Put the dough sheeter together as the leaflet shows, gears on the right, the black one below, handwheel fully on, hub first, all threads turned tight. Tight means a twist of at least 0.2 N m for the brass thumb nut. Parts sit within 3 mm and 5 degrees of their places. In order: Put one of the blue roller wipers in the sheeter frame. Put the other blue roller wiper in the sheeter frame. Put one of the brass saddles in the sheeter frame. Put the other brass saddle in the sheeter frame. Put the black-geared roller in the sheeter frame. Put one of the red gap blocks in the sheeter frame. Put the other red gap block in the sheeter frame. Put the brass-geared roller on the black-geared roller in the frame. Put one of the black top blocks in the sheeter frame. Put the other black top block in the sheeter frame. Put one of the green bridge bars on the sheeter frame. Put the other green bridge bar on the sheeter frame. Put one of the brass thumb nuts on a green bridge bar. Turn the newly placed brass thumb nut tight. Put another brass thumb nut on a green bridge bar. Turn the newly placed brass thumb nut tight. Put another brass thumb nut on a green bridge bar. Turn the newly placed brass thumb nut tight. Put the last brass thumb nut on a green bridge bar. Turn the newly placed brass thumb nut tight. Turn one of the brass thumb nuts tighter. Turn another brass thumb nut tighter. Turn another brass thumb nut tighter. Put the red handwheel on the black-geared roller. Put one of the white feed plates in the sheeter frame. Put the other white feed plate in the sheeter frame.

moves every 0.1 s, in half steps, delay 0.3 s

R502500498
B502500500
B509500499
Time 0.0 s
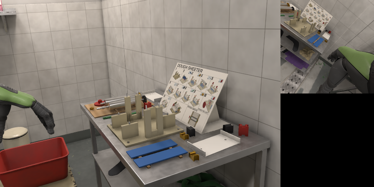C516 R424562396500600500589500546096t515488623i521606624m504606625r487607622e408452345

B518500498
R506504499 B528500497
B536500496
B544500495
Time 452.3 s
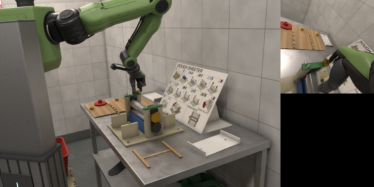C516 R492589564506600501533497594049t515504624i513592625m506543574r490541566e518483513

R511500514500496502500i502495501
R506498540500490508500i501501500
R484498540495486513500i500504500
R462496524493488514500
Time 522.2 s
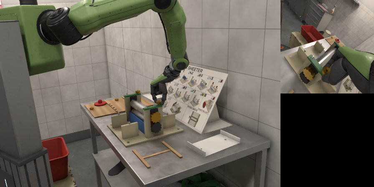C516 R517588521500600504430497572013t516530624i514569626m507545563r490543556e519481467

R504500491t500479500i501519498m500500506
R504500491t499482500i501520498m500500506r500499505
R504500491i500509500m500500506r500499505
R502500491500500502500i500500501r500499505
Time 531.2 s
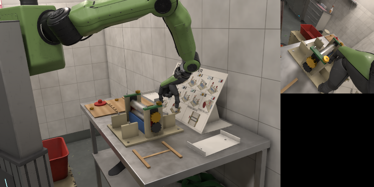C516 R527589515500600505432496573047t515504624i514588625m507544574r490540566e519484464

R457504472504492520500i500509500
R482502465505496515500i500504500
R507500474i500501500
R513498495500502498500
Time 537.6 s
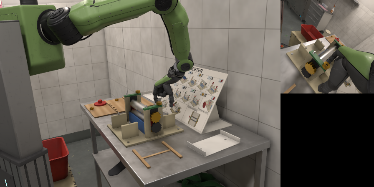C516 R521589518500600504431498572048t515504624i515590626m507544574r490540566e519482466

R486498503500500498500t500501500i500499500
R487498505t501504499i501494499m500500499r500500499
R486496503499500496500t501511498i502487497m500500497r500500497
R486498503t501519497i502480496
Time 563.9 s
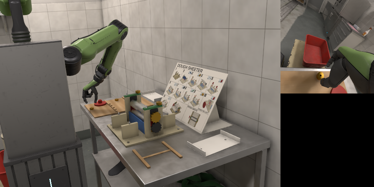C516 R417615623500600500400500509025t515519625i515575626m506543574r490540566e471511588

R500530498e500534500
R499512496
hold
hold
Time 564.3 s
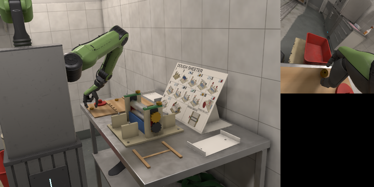C516 R417624623500600500400500509025t515519625i515575626m506543574r490540566e471520588

hold
R503500497
Rt501504500i500496500
Rt500512500i500488500
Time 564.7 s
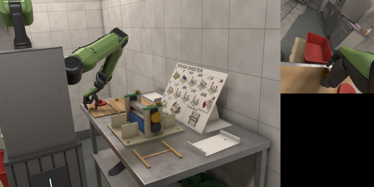C516 R417625623500600500400500509025t515519625i515575626m506543574r490540566e471522588

Rt500505499i500495499m500500499r500500499
Rt501511498i501490498m500500497r500500497
Rt501516496i502485496
Rm500500497r500500497
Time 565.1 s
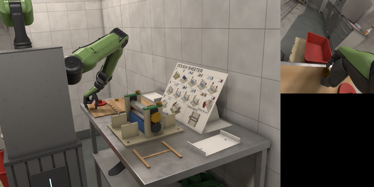C516 R417626623500600500400500509019t515523625i515570626m506543574r490540566e471522588

Rm500500497r500500497
Rm500500497r500500497
Rm500500497r500500497
Rm500500497r500501497
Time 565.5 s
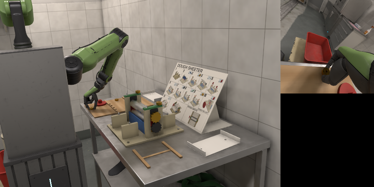C516 R417626623500600500400500509010t515529624i515564625m507543571r490540562e471522588

hold
Rm500500497r500501498
hold
Rm500501497r500501498
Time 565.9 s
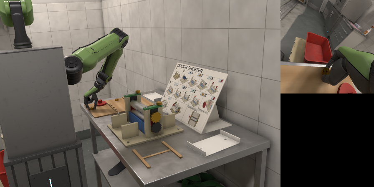C516 R417626623500600500400500509010t515529624i515564625m507544567r490541559e471522588

R501500496
hold
hold
R501498496
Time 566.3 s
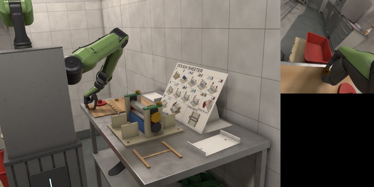C516 R417626623500600500400500509010t515529624i515564625m507544564r490542556e471522588

R501492496
R502480498e500482500
R502464498e500468500
R503452495e500458500
R503442495e502454498
R503444495e502454498
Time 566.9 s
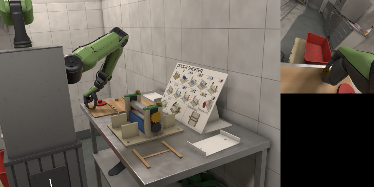C516 R417623623500600500400500509010t515529624i515565625m507545563r490542556e471518588

R505450495e500456500
R505452493e500456500
R505450493e500456500
R505452495e500456500
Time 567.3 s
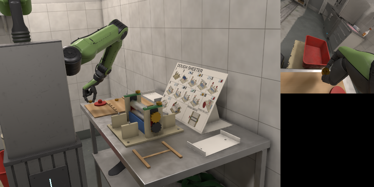C516 R417613624499600500400499509010t515529624i515565625m507545563r490542556e471510588

R505450495e500456500
R505454493e500456500
R505464493e500460502
R505478493
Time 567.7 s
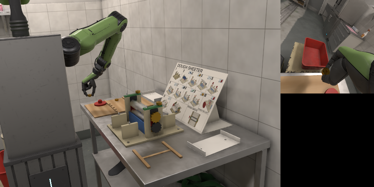C516 R417602624499600500400499509010t515529624i515565625m507545563r490542556e471497588

R503492495
hold
hold
hold
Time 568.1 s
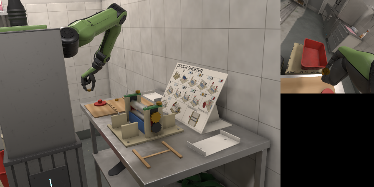C516 R417595623500600500400500509010t515529624i515565625m507545563r490542556e471491588

hold
B498500500
B490500500
B480500499
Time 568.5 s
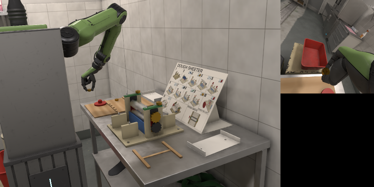C516 R417596623500600500400500509010t515529624i515565625m507545563r490542556e471492588

B469500498
B460500497
B451500497
B445500496
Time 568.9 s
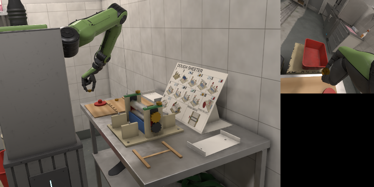C516 R419596620501600500400501509010t515529624i515565625m507545563r490542556e473491584

B440500496
B436500496
B433500496
B433500496
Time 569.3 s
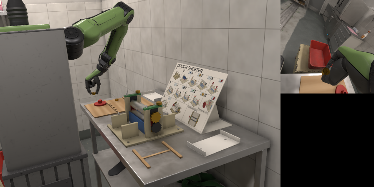C516 R431596598500600500401500510010t515529624i515565625m507545563r490542556e485491558

B435501495
B439501496
B443500498
B450500499
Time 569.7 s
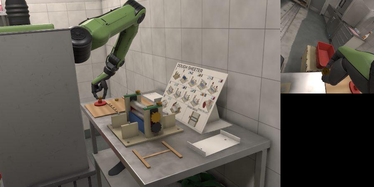C516 R445596571500600500401500511010t515529624i515565625m507545563r490542556e499492531

B458500497
Rt499512497i502487496r499501500 B467500497
B477500499
B487500499
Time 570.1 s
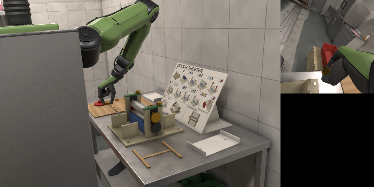C516 R455595550500600501401500512010t515529624i515565625m507545563r490542556e507491514

B496500496
R494506509 B500500484
B501500471
B500500466
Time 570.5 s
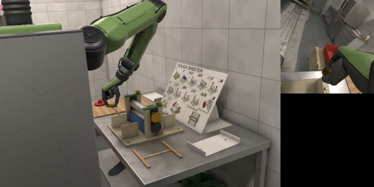C516 R461595539500600501401500513011t514529624i515564625m507545563r489543556e512491503

B500500476
hold
Rt501513496
hold
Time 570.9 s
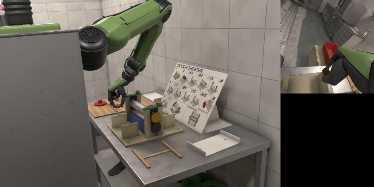C516 R470595538501600500402500520011t514529624i515564625m507545563r489543556e518491497

hold
hold
hold
hold
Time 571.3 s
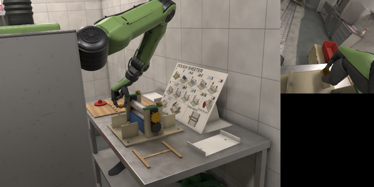C516 R471595537501600500402500521010t514529624i515564625m507545563r489543556e520491496

hold
R501484524500504500500
R506462546500506500500
R507442562500510500500
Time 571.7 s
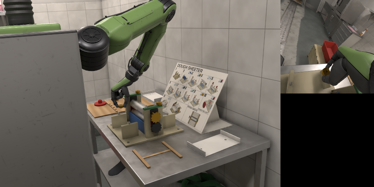C516 R472595537500600500402500521010t514529624i515564625m507545563r489543556e520491496

R509428570500512500500
R509420570500512500500
R510416565500512500500
R509412561500514500500
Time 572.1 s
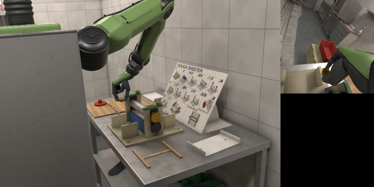C516 R473587545500600500403500526010t514529624i515564625m507545563r489543556e518488496

R508412556500514500500
R505418544500510500500
R504430536500508500500t502512496
R502448526500508500500
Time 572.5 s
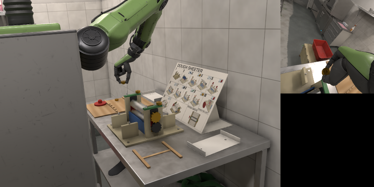C516 R476568558500600500406500535010t514529624i515564625m507545563r489543556e513480496

R500464518500506500500
R501482512
hold
hold
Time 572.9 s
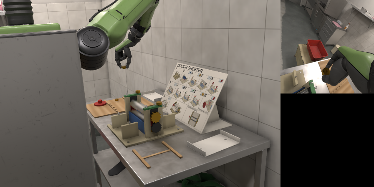C516 R477552566500600500409500542010t515529624i515564625m507545563r489543556e510474494

hold
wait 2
R497510505e502508498
R497522505e502520498
R497536505e502534498
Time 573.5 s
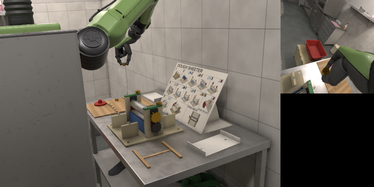C516 R477550567500600500410500543010t515529623i515564625m507545563r489543556e509473494

R497546505e502542500
R499556504e502546502
R499550504e502544500
R497546505e502542500
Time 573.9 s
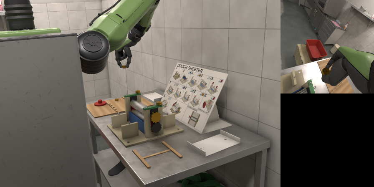C516 R477554566500600500410500543010t515529623i515564625m507545563r489543556e509477494

R497542505t499512497e502542498
R497544505e502542500
R497546507e502542500
R497544507e502542500
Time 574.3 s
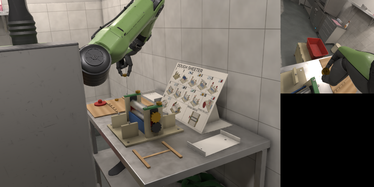C516 R477565566500600500410500543010t515529623i515564625m507545563r489543556e510487494

R497544505e502544500
R497544505e502544498
R499538504e502542498
R499524504e502530498
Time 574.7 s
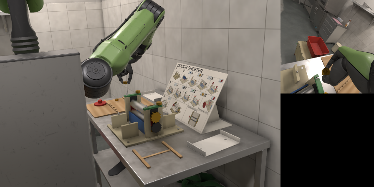C516 R477576567500600500410500543010t514529624i515564625m507545563r489543556e510499494

Re502512498
hold
R497502503
Rt501512497
